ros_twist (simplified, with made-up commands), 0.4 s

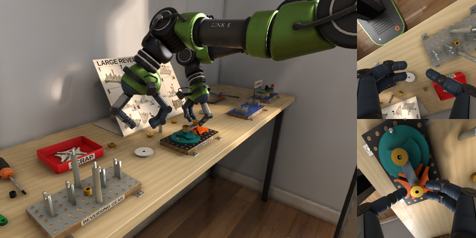R 424 -34 856, 2 1 -100, 95 -32 1, 33, tips 0 -26 129, 12 24 130, -12 24 130. L 380 274 949, 0 -1 -100, 55 83 -1, 34, tips 0 26 129, 12 -25 131, -12 -24 130. Base. Camera -21 654 1177, 57 -74 -35, -79 -62 2

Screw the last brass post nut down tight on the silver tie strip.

right_twist: {linear: {x: 0.001, y: -0.001, z: 0.001}, angular: {x: -0.01, y: 0.01, z: 2.25}}
right_gripper: {position: 0.033}
right_thumb: {thumb_x: 0.000, thumb_y: 0.000, thumb_z: 0.000}
right_index: {index_x: 0.000, index_y: 0.000, index_z: 0.000}
right_middle: {middle_x: 0.000, middle_y: 0.000, middle_z: 0.000}
left_twist: {linear: {x: 0.000, y: 0.001, z: 0.000}, angular: {x: 0.00, y: 0.00, z: 0.00}}
left_gripper: {position: 0.033}
left_thumb: {thumb_x: 0.000, thumb_y: 0.000, thumb_z: 0.000}
left_index: {index_x: 0.000, index_y: 0.000, index_z: 0.000}
left_middle: {middle_x: 0.000, middle_y: 0.000, middle_z: 0.000}
cmd_vel: {linear: {x: 0.000, y: 0.000}, angular: {z: 0.000}}
